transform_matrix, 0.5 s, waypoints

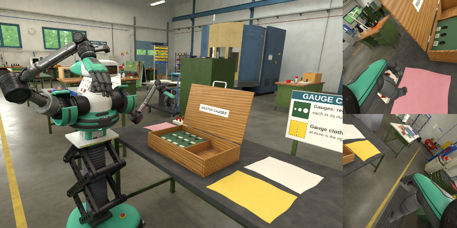R 470 -210 440, 0 0 -100, 100 0 0, 96, tips 15 -12 123, 21 106 124, 4 106 125, -13 107 122, -28 104 102. L 122 598 195, 1 -1 -100, -79 -61 0, 35, tips 15 -21 125, 23 -72 125, 6 -72 125, -10 -40 66, -21 -39 60. Base. Camera 1242 -667 573, -64 73 -25, 75 66 3
right matrix: 0.000 1.000 -0.002 0.470 1.000 0.000 0.000 -0.210 0.000 -0.002 -1.000 0.440; gripper: 0.096; thumb: 0.015 -0.012 0.123; index: 0.021 0.106 0.124; middle: 0.004 0.106 0.125; ring: -0.013 0.107 0.122; little: -0.028 0.104 0.102
left matrix: 0.614 -0.789 0.013 0.122 -0.789 -0.614 -0.013 0.598 0.018 -0.002 -1.000 0.195; gripper: 0.035; thumb: 0.015 -0.021 0.125; index: 0.023 -0.072 0.125; middle: 0.006 -0.072 0.125; ring: -0.010 -0.040 0.066; little: -0.021 -0.039 0.060
base: 0.000 0.000 0.000

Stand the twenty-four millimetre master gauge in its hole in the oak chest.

right matrix: 0.000 1.000 -0.001 0.470 1.000 0.000 0.000 -0.210 0.000 -0.001 -1.000 0.441
left matrix: 0.928 -0.372 0.002 0.075 -0.372 -0.928 -0.005 0.791 0.004 0.004 -1.000 0.131; gripper: 0.036; ring: -0.010 -0.040 0.067; little: -0.021 -0.040 0.060
